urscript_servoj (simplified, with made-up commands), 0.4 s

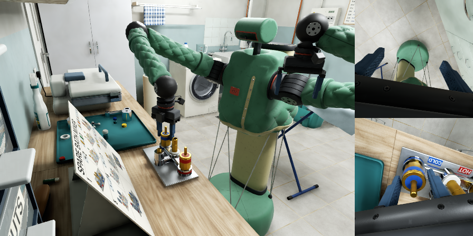R joints 120 26 -118 109 -68 70 59, 695 -5 937, 0 0 -100, -23 97 0, 51. L joints 131 78 -90 136 -54 110 -85, 416 362 1157, -1 0 -100, 50 -86 0, 110. Torso joints 528. Base. Camera 1226 622 1384, -63 -66 -41, -73 68 2
right: servoj([2.0899, 0.4532, -2.0545, 1.9056, -1.1913, 1.2136, 1.0369])
right: rq_move(136)
left: servoj([2.2811, 1.3558, -1.5666, 2.3723, -0.9374, 1.9241, -1.4815])
left: rq_move(0)
set_torso([0.528])
set_base([0.000, 0.000, 0.0000])

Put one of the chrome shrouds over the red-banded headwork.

right: servoj([2.1154, 0.4574, -2.0454, 1.8990, -1.1619, 1.2342, 1.0171])
left: servoj([2.2801, 1.3572, -1.5673, 2.3745, -0.9388, 1.9229, -1.4815])
set_torso([0.529])
set_base([0.000, 0.000, 0.0002])
